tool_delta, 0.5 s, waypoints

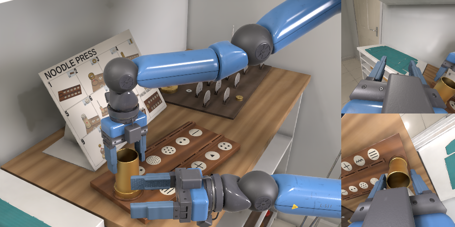R -97 557 732, 0 100 0, -79 1 -61, 67. L -54 479 525, -100 0 -8, -8 0 100, 63. Base. Camera 670, 1 50 86, 100 -1 0

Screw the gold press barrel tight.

R500500500499500479478 L500500500 B500500500
